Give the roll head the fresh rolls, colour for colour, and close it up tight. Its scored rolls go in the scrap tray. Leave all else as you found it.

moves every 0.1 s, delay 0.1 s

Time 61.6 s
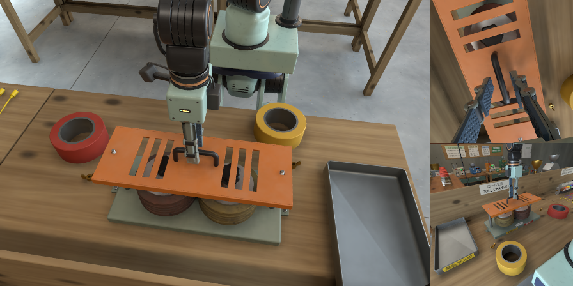C551 R492626347500600500515500599034e502518426

hold
R500500501500500500466
hold
hold
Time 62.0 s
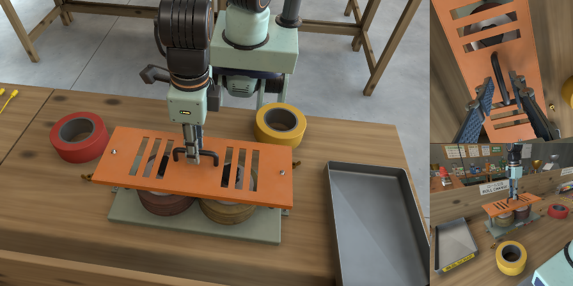C551 R492626347500600500515500599020e502518427

hold
hold
hold
hold
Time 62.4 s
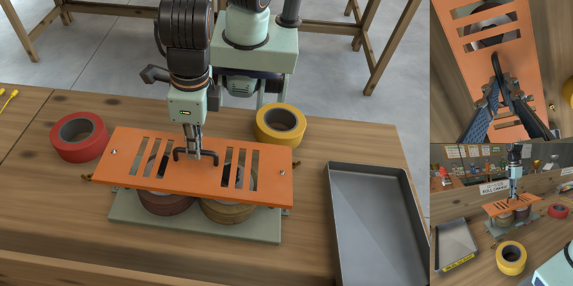C551 R492626347500600500515500599011e502518427

hold
R500492500
R500483500
R500470499
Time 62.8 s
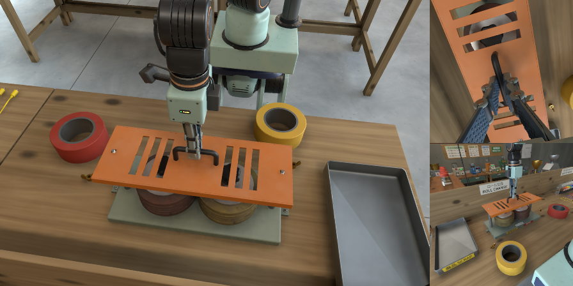C551 R492624347500600500515500599011e503518427

R500463497
R499469490
R497480480
R495495468
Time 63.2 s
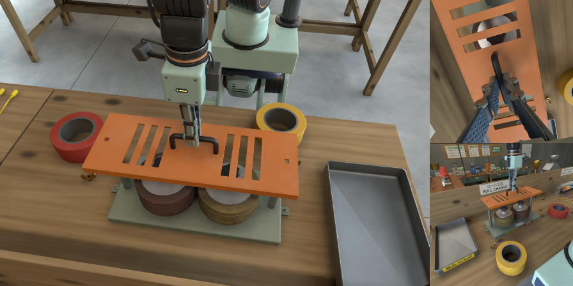C551 R491612343500600500515500599011e504518427

R493505458
R493512452
R492516451
R493521454
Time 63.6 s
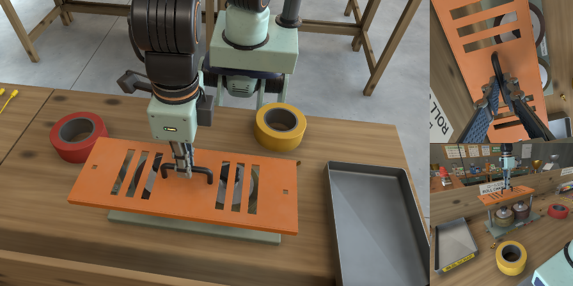C551 R488617323500600501515499599011e499532409

R493527457
R494534464
R495540470
R496545478
